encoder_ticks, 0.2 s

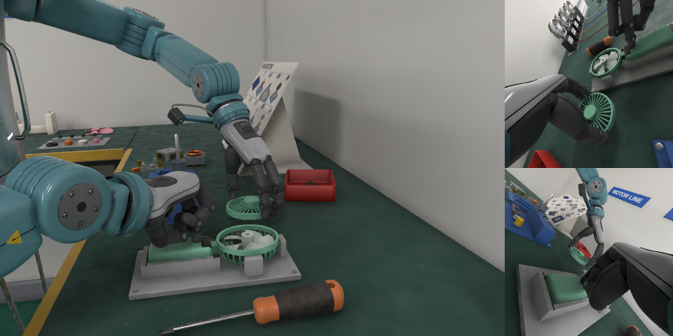R joints 1 28 -35 123 23 -33 -3, 382 -34 50, 35 37 -86, 60 62 51, 0, tips 21 44 80, 17 46 124, 6 44 74. L joints 79 41 -101 100 68 -34 7, 477 98 43, 0 0 -100, -51 86 0, 77, tips 15 -3 125, 25 -95 126, 7 -96 125. Torso joints 317. Base. Camera 375 -543 278, 16 95 -26, 98 -17 -3
2059,2371,1645,3448,2309,1673,2012,0,21,44,80,17,46,124,6,44,74,2949,2509,904,3182,2821,1656,2126,77,15,-3,125,25,-95,126,7,-96,125,317,0,0,2048

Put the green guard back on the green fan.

2061,2369,1638,3419,2307,1673,2006,0,21,44,80,20,33,118,6,43,75,2977,2492,918,3203,2844,1620,2125,62,19,-57,112,22,-66,125,6,-67,120,316,0,0,2048
